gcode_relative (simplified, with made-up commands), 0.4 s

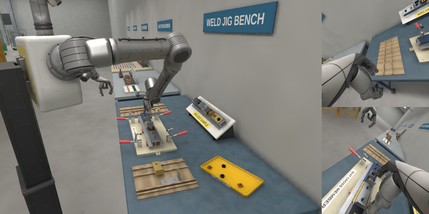R 554 33 147, 0 -1 -100, 43 90 0, 94, tips 10 -4 134, 26 106 135, 7 106 135, -11 44 71. L 493 501 186, 0 0 -100, -100 -8 0, 50, tips 13 -18 134, 26 -83 136, 7 -84 136, -11 -44 71. Base. Camera -136 -964 649, 58 73 -36, 77 -63 -3

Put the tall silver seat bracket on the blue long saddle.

T1 G91 G1 X0.0 Y0.0 Z0.0 A0.0 B0.0 C0.0 S74.7
T1 M100 (thumb) -0.8 -5.8 -1.0
T1 M100 (index) -8.8 5.7 -1.0
T1 M100 (middle) -1.2 -56.2 -41.8
T2 G91 G1 X0.0 Y0.0 Z0.0 A0.0 B0.0 C0.0 S49.5
